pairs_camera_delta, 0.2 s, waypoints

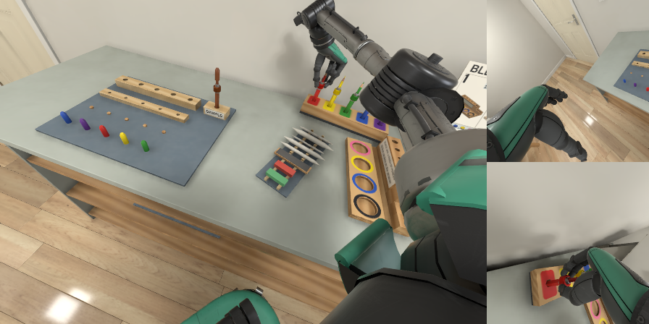R 272 -276 666, -6 74 67, 93 -21 31, 14, tips 16 32 124, 24 60 125, 6 62 126, -10 42 56, -22 41 51. L -440 -157 -35, -12 64 76, 75 55 -36, 96, tips 15 12 123, 21 -106 124, 4 -106 125, -13 -107 122, -28 -104 102. Base. Head -32 39. Camera 1212, 11 -64 -76

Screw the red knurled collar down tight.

R: position x=-1 y=+0 z=-1 rotation rx=+1.3 ry=-8.0 rz=-10.4 grip=+3 thumb thumb_x=+0 thumb_y=-2 thumb_z=+0 index index_x=+0 index_y=+1 index_z=+0 middle middle_x=+0 middle_y=+2 middle_z=+0 ring ring_x=+0 ring_y=+0 ring_z=+0 little little_x=+0 little_y=+0 little_z=+1 | L: position x=-1 y=+1 z=+0 | base forward=+0 left=+0 turn_left=+0.0 | head pan=+0.0 tilt=-0.9
